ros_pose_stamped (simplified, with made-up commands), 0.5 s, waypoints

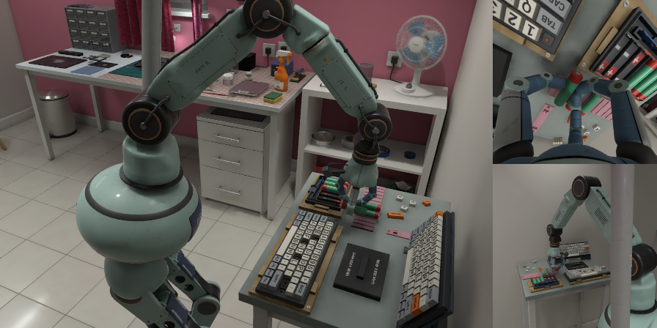R 487 -45 44, -7 5 -100, 35 94 2, 12, tips 0 -23 133, 7 6 133, -7 6 133. Base. Camera 224 -928 675, -1 87 -50, 100 2 0
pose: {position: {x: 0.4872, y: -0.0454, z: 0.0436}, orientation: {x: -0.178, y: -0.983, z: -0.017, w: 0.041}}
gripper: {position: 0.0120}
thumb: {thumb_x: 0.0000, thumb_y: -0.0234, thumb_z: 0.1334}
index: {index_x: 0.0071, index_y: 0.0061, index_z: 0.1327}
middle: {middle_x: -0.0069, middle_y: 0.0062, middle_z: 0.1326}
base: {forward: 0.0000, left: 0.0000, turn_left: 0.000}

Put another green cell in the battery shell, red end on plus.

pose: {position: {x: 0.4517, y: 0.0519, z: 0.0450}, orientation: {x: -0.211, y: -0.967, z: -0.125, w: 0.071}}
gripper: {position: 0.0006}
thumb: {thumb_x: 0.0000, thumb_y: -0.0172, thumb_z: 0.1305}
index: {index_x: 0.0033, index_y: 0.0020, index_z: 0.1289}
middle: {middle_x: -0.0032, middle_y: 0.0021, middle_z: 0.1289}
